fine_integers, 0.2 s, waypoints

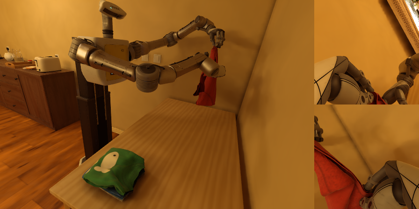R 699 267 1164, -43 81 -39, 86 50 10, 0, tips 19 49 132, 28 60 136, 6 58 135, -11 54 131. L 680 308 1328, 22 -40 -89, -65 62 -44, 0, tips 19 -50 132, 24 -63 136, 7 -60 135, -11 -55 131. Base. Camera 777 -768 1313, -37 84 -39, 90 43 8
69932,26656,116375,-9640,-18149,-7653,0,1850,4906,13180,2770,5951,13566,581,5816,13457,-1120,5361,13140,68025,30834,132759,-11334,27748,-7175,0,1864,-5003,13207,2434,-6309,13620,673,-6023,13469,-1142,-5497,13139,0,0,0

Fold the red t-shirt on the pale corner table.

69811,25305,116558,-10308,-18342,-7745,0,2050,7205,11981,2180,4141,12763,615,5071,13116,-1121,5417,13138,68010,30525,132509,-11776,27539,-7285,0,2060,-7216,12034,2158,-4293,12800,631,-5236,13073,-1143,-5491,13140,0,0,3
